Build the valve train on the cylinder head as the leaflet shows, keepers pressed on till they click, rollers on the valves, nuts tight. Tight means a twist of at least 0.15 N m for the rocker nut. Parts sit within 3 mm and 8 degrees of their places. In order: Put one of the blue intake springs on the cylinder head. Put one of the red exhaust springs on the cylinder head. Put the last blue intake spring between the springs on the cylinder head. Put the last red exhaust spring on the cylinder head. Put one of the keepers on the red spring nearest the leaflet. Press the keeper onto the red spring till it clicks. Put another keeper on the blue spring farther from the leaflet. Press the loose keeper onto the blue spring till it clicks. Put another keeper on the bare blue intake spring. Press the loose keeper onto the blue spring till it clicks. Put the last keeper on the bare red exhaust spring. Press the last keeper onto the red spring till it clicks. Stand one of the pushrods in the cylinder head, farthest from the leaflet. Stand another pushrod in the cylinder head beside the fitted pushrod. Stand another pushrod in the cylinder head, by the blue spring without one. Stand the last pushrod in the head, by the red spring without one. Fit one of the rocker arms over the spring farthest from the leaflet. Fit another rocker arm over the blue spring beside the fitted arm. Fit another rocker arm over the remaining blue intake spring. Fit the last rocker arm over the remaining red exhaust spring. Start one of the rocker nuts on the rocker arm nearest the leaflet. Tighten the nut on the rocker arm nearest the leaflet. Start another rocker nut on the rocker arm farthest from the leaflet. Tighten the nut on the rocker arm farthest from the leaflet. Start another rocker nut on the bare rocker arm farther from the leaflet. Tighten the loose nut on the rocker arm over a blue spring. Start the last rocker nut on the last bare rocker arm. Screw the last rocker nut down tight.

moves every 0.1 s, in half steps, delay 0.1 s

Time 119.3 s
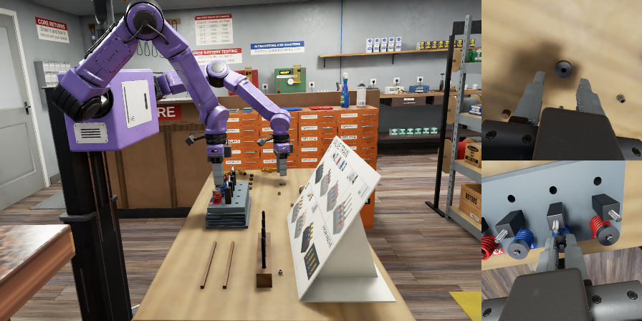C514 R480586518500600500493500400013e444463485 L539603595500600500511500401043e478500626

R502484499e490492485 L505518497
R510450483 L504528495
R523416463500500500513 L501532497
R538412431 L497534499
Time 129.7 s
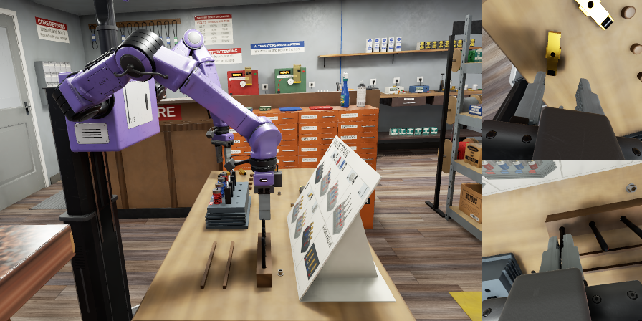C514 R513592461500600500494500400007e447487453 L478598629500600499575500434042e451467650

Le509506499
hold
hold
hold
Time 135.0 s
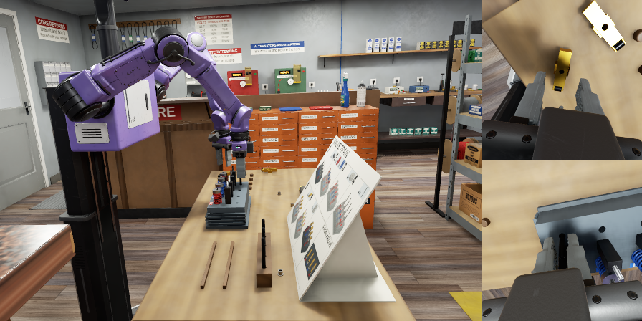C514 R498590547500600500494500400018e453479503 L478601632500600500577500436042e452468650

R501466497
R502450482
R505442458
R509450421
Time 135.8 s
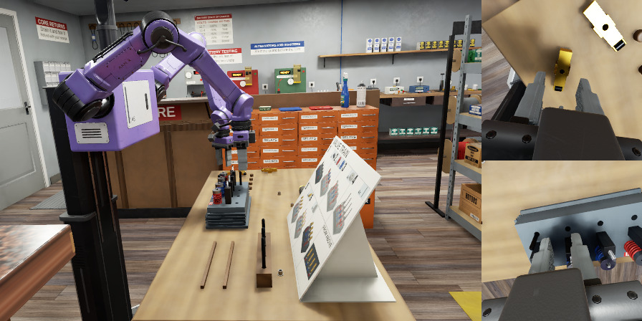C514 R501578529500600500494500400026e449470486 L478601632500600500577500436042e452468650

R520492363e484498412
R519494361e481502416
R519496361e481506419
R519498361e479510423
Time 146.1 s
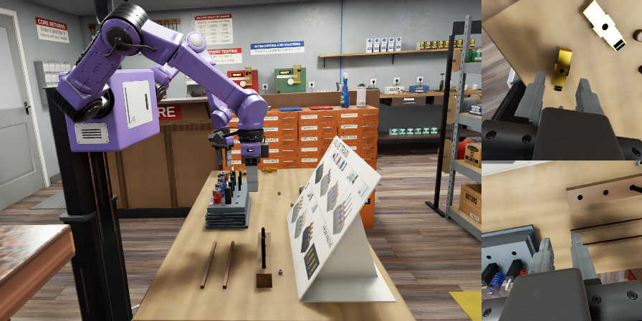C514 R507576467500600500494500400026e439475452 L478601632500600500577500436042e452468650

R521512367e493544454
R520518370e497550461
R517524389
R511526417
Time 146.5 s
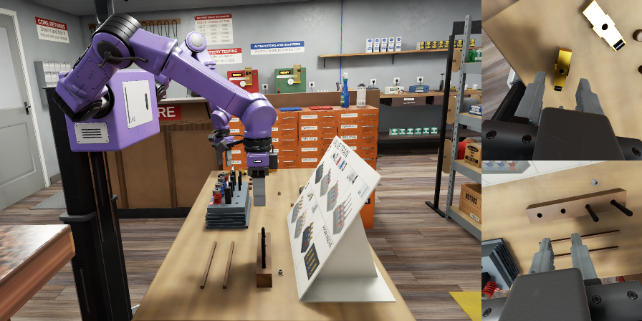C514 R511578445500600501494500400026e438483444 L478601632500600500577500436042e452468650

R508522451
hold
hold
R500500500
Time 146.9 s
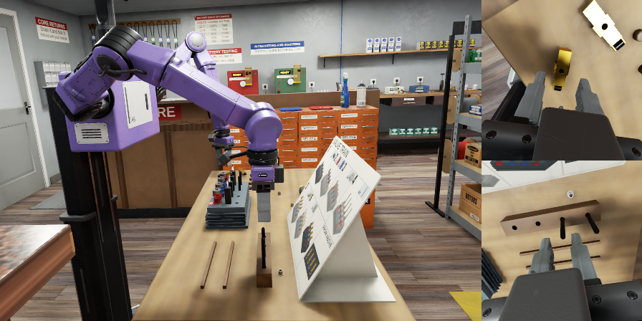C514 R512582436500600500494500400026e439486443 L478601632500600500577500436042e452468650

hold
hold
R500508500
R500516500
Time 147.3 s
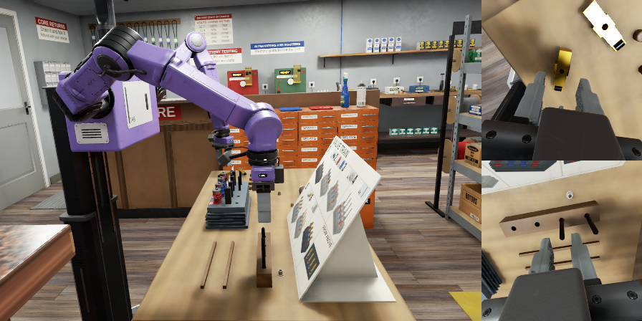C514 R512582436500600500494500400026e439486443 L478601632500600500577500436042e452468650

R500528500
R500534500
R500538500
R500540500
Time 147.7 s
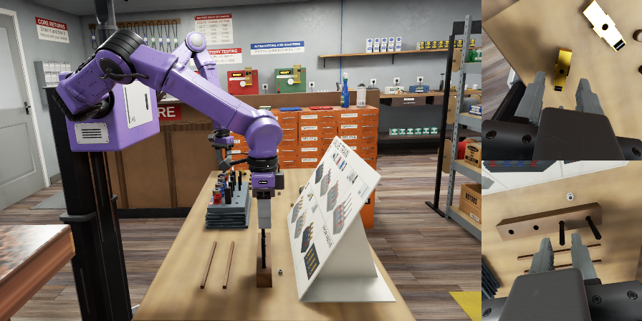C514 R512587436500600500494500400026e440489443 L478601632500600500577500436042e452468650

R500536500
R498528501
R498516501
R500508500
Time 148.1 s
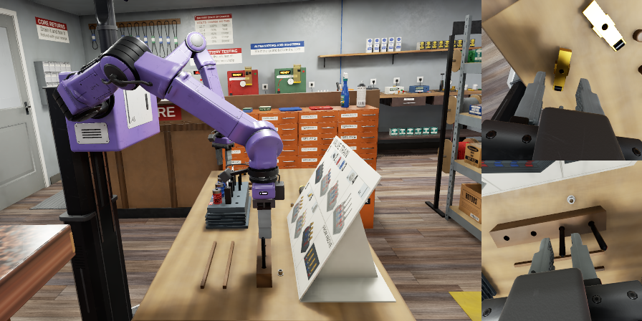C514 R512592436500600500494500400026e442492444 L478601632500600500577500436042e452468650

hold
R500500500500500500474
hold
hold
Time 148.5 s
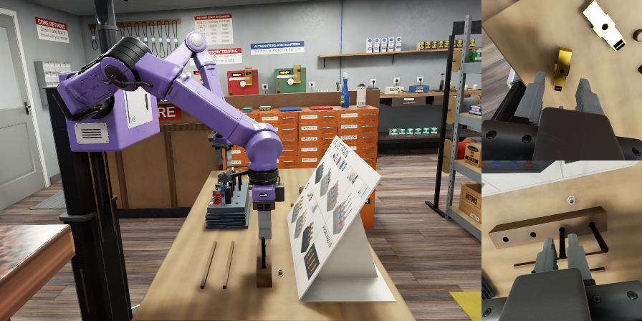C514 R512593436500600500494500400007e442492444 L478601632500600500577500436042e452468650

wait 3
R500482500
R500464500
R502436506
R504420519e482458502
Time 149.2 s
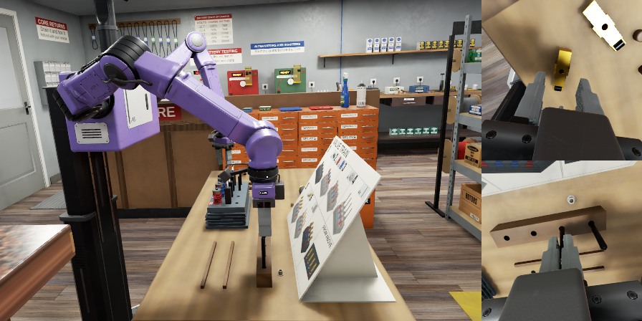C514 R512589436500600500494500400007e440489444 L478601632500600500577500436042e452468650

R510422554e494456516
R516434591e507458532
R519450620e516460545
R517462631
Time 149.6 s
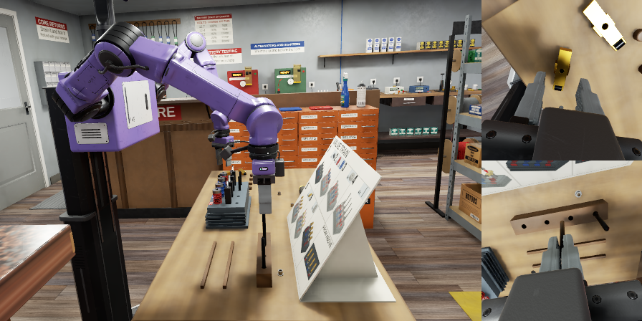C514 R513578443500600500494500400007e439483446 L478601632500600500577500436042e452468650

R509470637
R500472638
R488476639
R481478639e508464558
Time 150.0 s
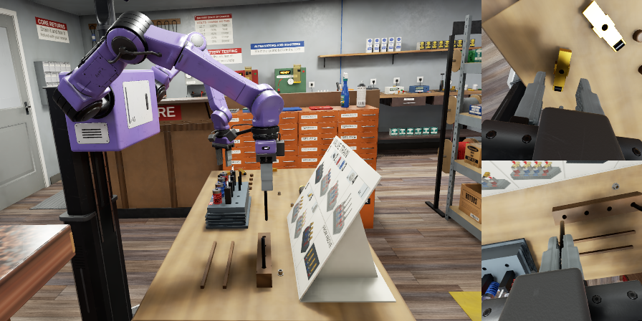C514 R515572468500600500494500400007e443475458 L478601632500600500577500436042e452468650

R471482638e505466557
R462484637e502466557
R452490632e499464559
R444492630e496464561
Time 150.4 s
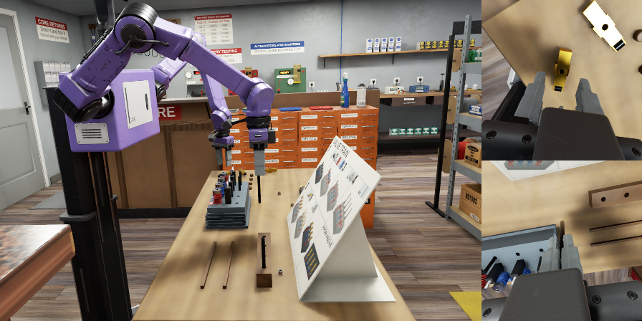C514 R511569491500600500494500400007e443469468 L478601632500600500577500436042e452468650

R436500623e494468562
R433506615e494472559
R444514589
R460520561
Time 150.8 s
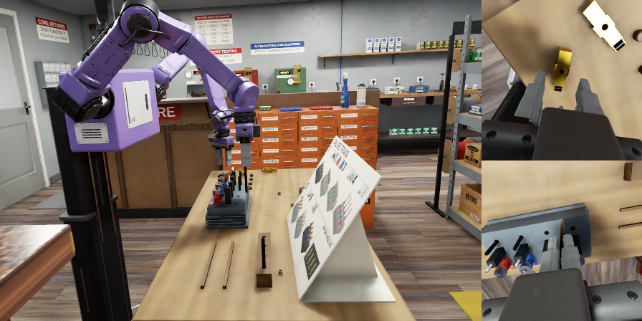C514 R500569512500600499494500400007e442464478 L478601632500600500577500436042e452468650

R478518532
hold
hold
hold
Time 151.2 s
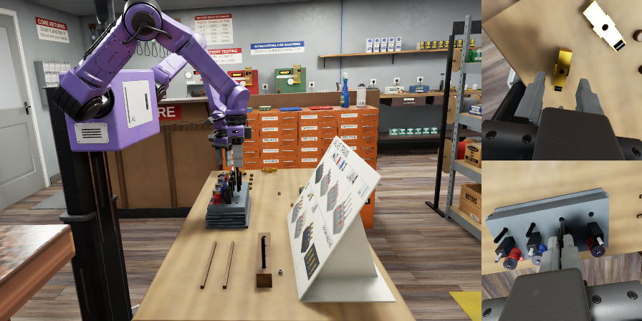C514 R496572517500600500494500400007e443464480 L478601632500600500577500436042e452468650

hold
R500504500
R500510500
R499518498
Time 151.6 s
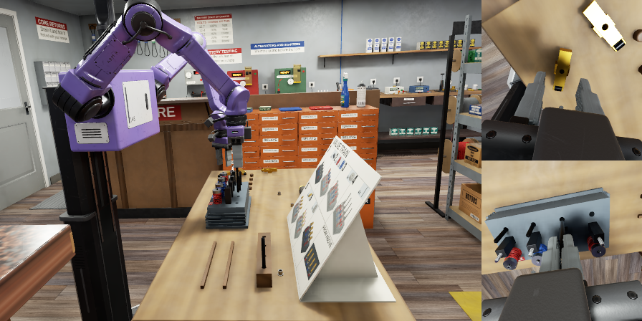C514 R496572517500600500494500400007e443464480 L478601632500600500577500436042e452468650

R499524498
R499532498
R500540500
R500546500
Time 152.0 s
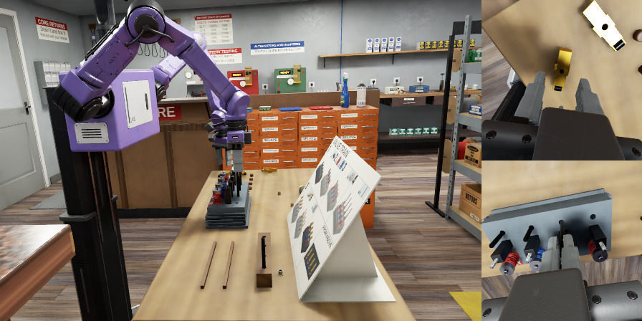C514 R496577517500600500494500400007e445466482 L478601632500600500577500436042e452468650

R500550500
R500550500
R500546500
R498540501
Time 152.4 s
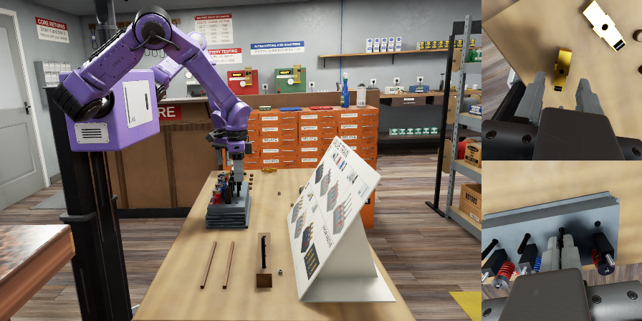C514 R496586517500600500494500400007e449470484 L478601632500600500577500436042e452468650

R500530500
R500520500
hold
hold
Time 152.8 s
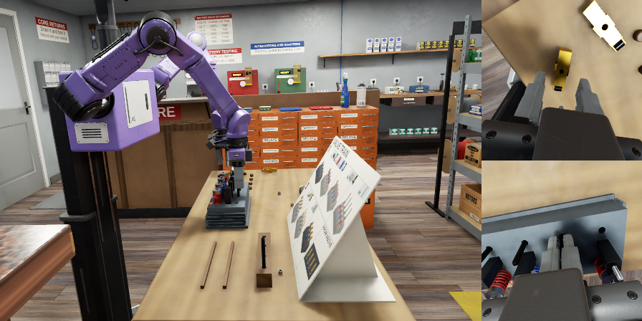C514 R497590517500600500494500400007e450472485 L478601632500600500577500436042e452468650

hold
R497500499500500500511
Re501502494
hold
R500500500
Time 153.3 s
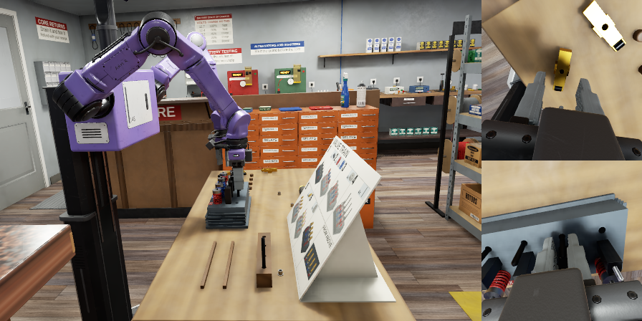C514 R496590517500600500494500400018e450473484 L478601632500600500577500436042e452468650

R500498500
R500484500
R501468497
R503452483
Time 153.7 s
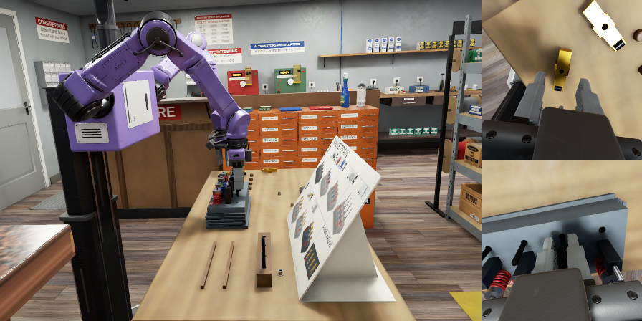C514 R496589517500600500494500400018e450471484 L478601632500600500577500436042e452468650

R507444464
R510448430
R515460401500500500508e472486427
R519474378e473498417
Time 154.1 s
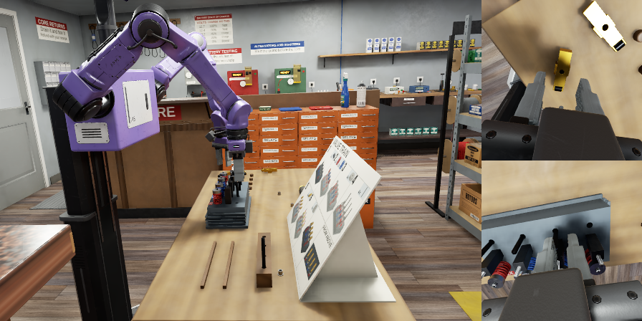C514 R497580511500600500494500400018e445467476 L478601632500600500577500436042e452468650

R520482370e474506416
R521488367e476512422
R519490368e477514426
R519492368e477520431
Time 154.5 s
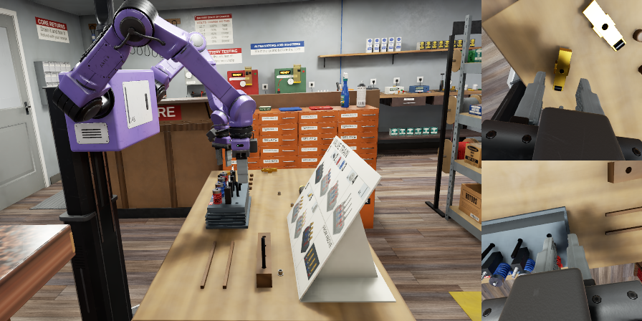C514 R501577489500600500494500400026e441468462 L478601632500600500577500436042e452468650

R521496367e478524435
R521498367e481528440
R521500367e482532445
R519502368e485534450
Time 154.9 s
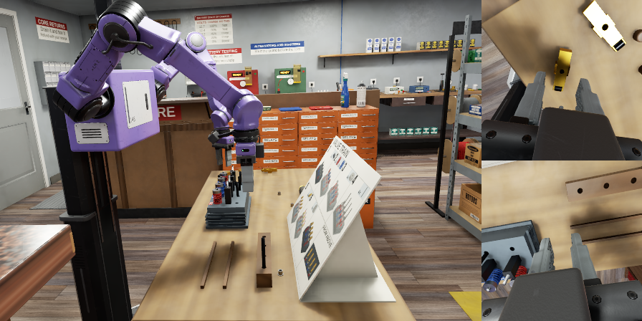C514 R504576467500600500494500400026e437473452 L478601632500600500577500436042e452468650

R519504368e487538453
R519506368e492542457
R519510368e499548462
R520516370e503552469
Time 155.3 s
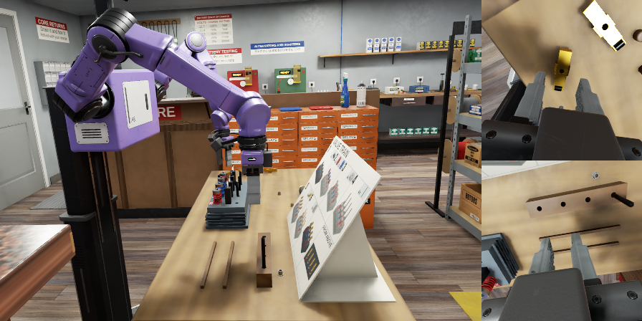C514 R508577445500600500494500400026e435480444 L478601632500600500577500436042e452468650

R519520378e509556474
R515524405e510550483
R510526437e510540490
R506520469e508524497
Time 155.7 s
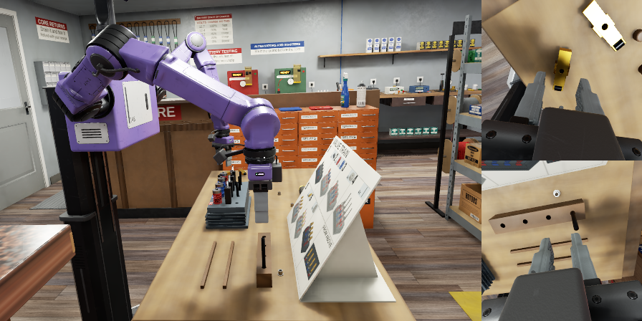C514 R510580426500600501494501400026e437489440 L478601632500600500577500436042e452468650

Re504510499
hold
R500498500
hold
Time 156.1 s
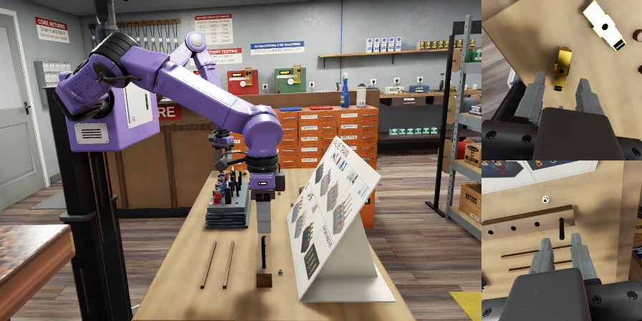C514 R511582424500600500494500400026e437490440 L478601632500600500577500436042e452468650

hold
R500500500
R500502500
R501508502
R501516502
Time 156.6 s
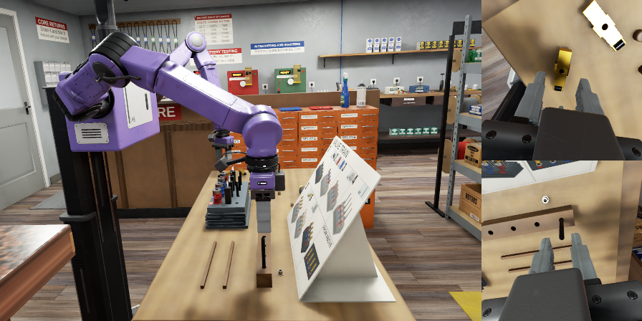C514 R511582424500600500494500400026e437490440 L478601632500600500577500436042e452468650

R500526500
R500534500
R500538500
R500540500
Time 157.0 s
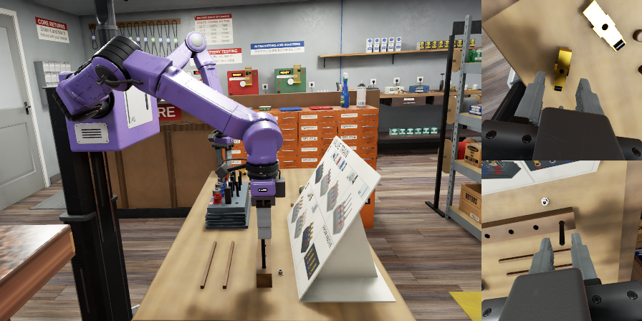C514 R511587424500600500494500400026e439493441 L478601632500600500577500436042e452468650

R500534500
R500528500
R500518500500502500500
hold
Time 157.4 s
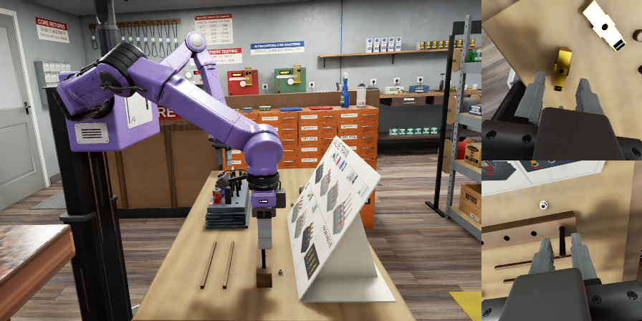C514 R511592424500600500494500400026e440495441 L478601632500600500577500436042e452468650

hold
R500500500500500500474
hold
hold
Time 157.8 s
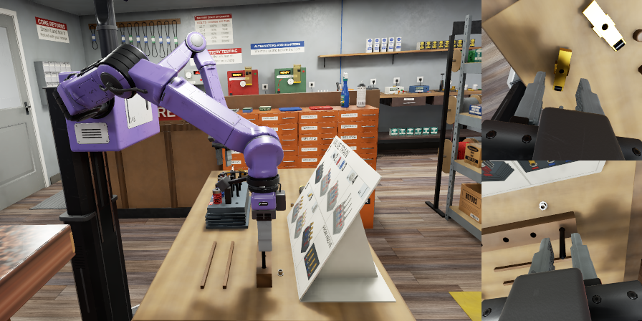C514 R511593424500600500493500400007e441496441 L478601632500600500577500436042e452468650

hold
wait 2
R500482500
R500464500
R501436504
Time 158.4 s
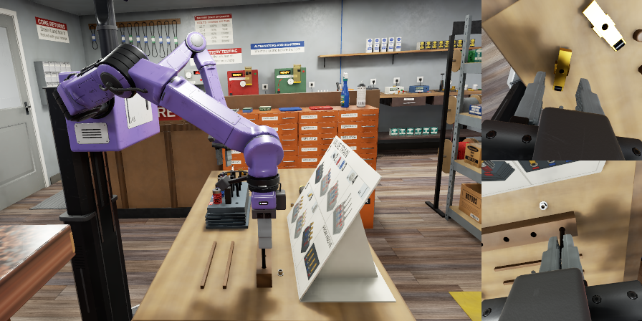C514 R511591424500600500493500400007e440494441 L478601632500600500577500436042e452468650

R502420518
R509420549e488450511
R515434586e499452523
R517452614e508454533
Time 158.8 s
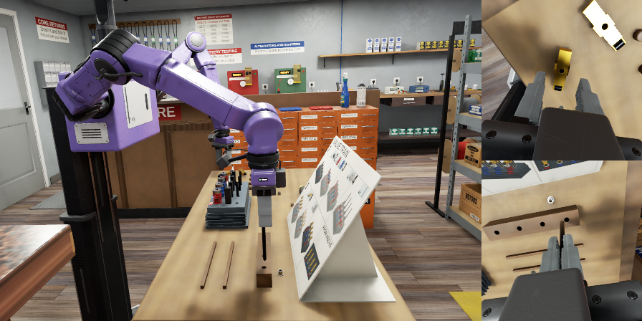C514 R512578430500600500493500400007e438486442 L478601632500600500577500436042e452468650

R516462630e512454543
R507468635e513454547
R500472638e511456548
R489476636e507454549
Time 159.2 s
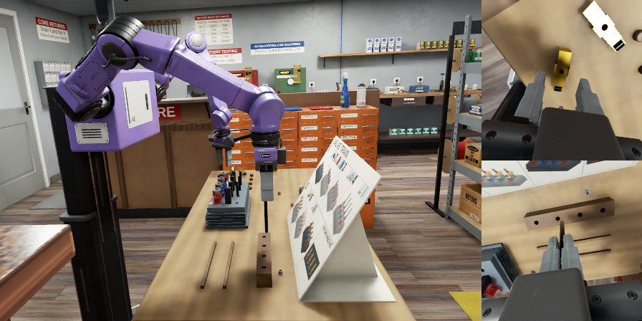C514 R514573452500600500493500400007e440479450 L478601632500600500577500436042e452468650

R481478636e505456550
R470482634e502456549
R462484632e498456550
R451490630e495456549
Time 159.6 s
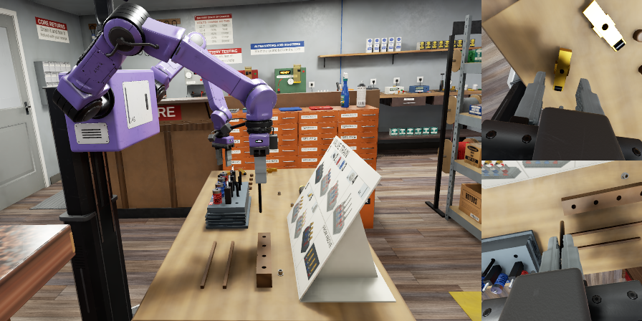C514 R511569474500600500493500400007e440471458 L478601632500600500577500436042e452468650

R443494626e493458551
R437500620e492460552
R434506610e493466551
R445514586
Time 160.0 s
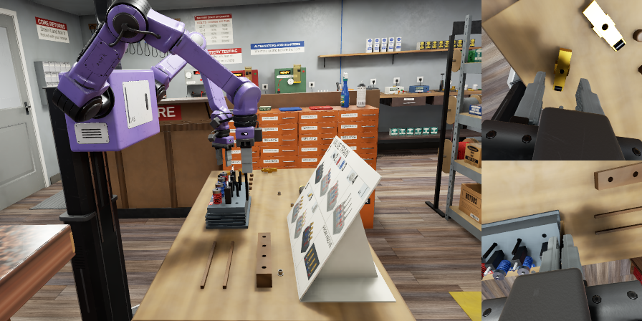C514 R501569495500600500493500400007e439464467 L478601632500600500577500436042e452468650

R459520557
R477516530
hold
hold
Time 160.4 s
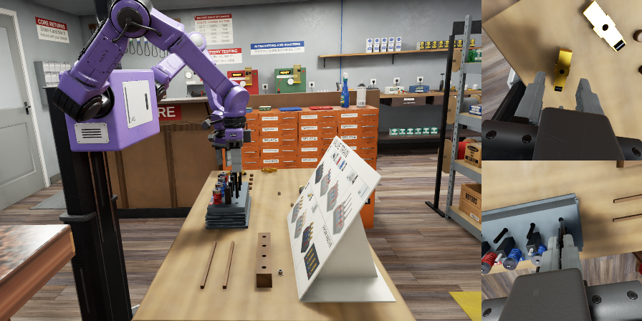C514 R495572502500600500493500400007e439462471 L478601632500600500577500436042e452468650

R500500500
hold
hold
R500506500
R500512500
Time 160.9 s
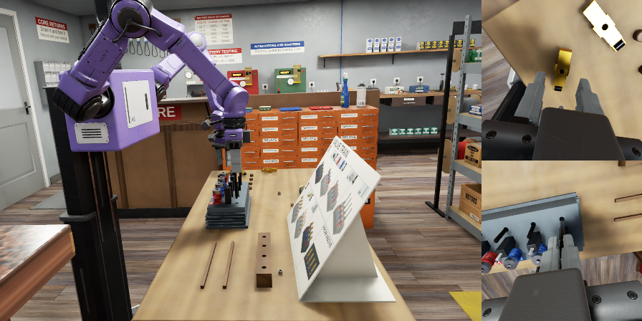C514 R495572502500600500493500400007e439462471 L478601632500600500577500436042e452468650

R500520500
R500524500
R500532500
R500538500
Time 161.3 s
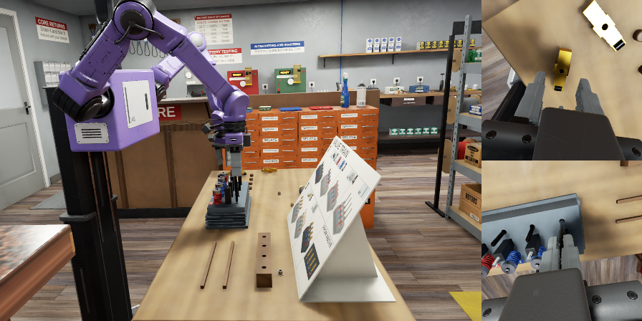C514 R495576502500600500493500400007e441464472 L478601632500600500577500436042e452468650

R500546500
R500548500
R498550501
R500546500
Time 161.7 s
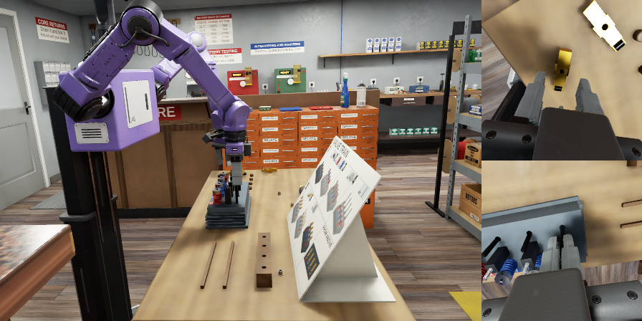C514 R495583502500600500493500400007e444467473 L478601632500600500577500436042e452468650

R500540500
R500532500e514520500
hold
hold
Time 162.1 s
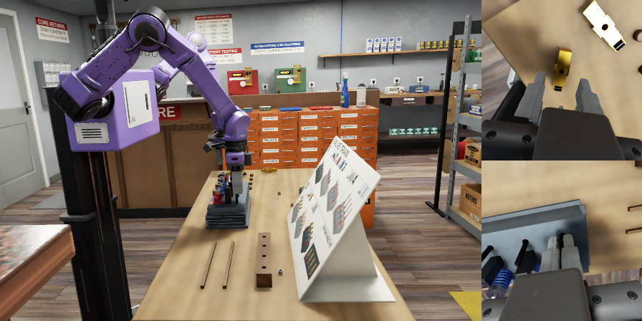C514 R495590502500600500493500400007e448471475 L478601632500600500577500436042e452468650

hold
hold
R498500501500500500511 L499510498
L499520498
L499534498
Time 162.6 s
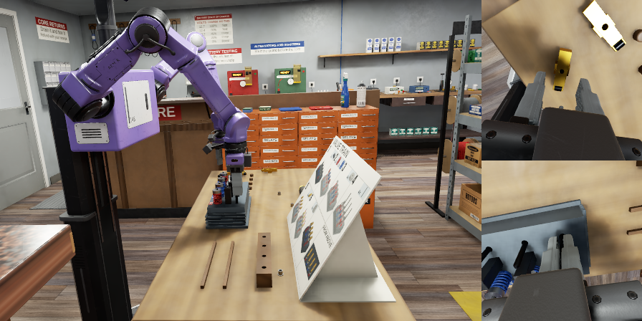C514 R495590503500600500493500400018e448471474 L478601632500600500577500436042e453469649

R500502500 L500540500
L500546500e542530476
R500498500 L500546500e542532474
R500486500 L500542500e539528471
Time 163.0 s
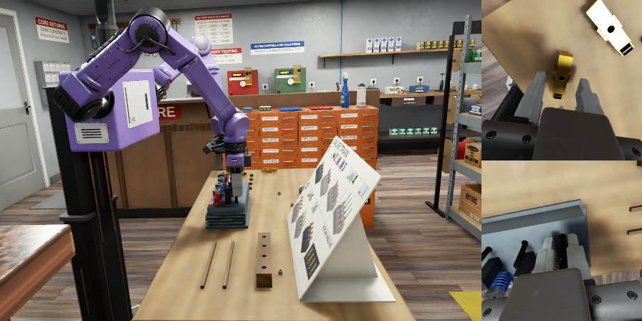C514 R495590503500600500493500400018e448471475 L478608632500600500577500436042e460473646

R501468497 L500534500e532524476
R507444488 L500522500e520516484
R516424474 Le509508492
R533418449
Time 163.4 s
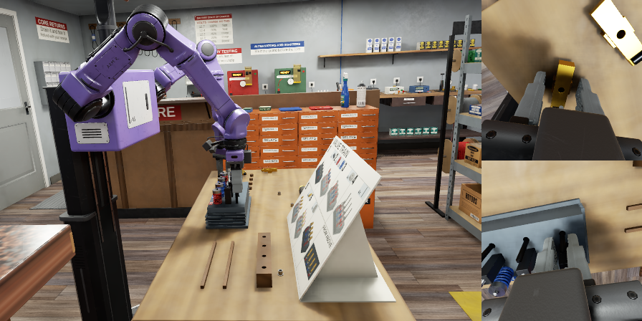C514 R496584502500600500493500400018e445468472 L478614632500600500577500436042e464477643

R547424427 L499498498500500500460
R559434409 L499498498500500500460
R563444401 L502500499500500500469
R565450400
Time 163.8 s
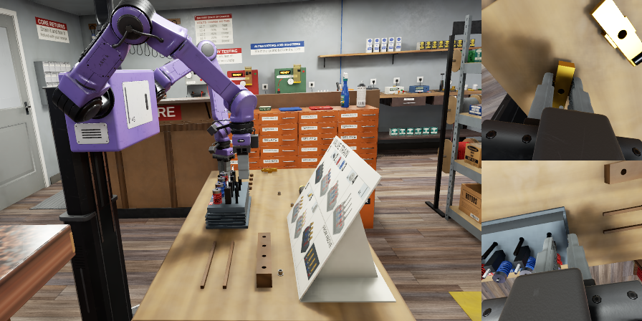C514 R504572490500600500493500400018e440467464 L478614632500600500577500436023e464477643

R561456405 L500500500
R551466422
R537476441
R521486464
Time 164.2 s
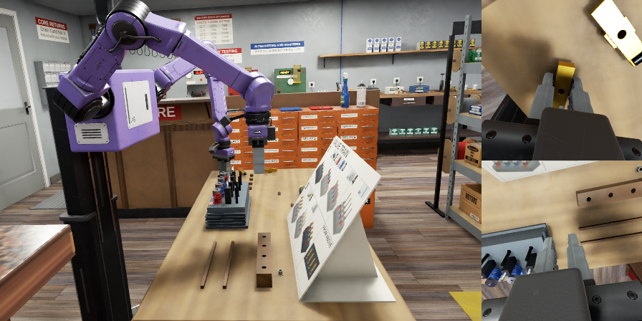C514 R513565475500600500493500400018e441471459 L478614632500600500577500436023e464477643

hold
hold
hold
hold
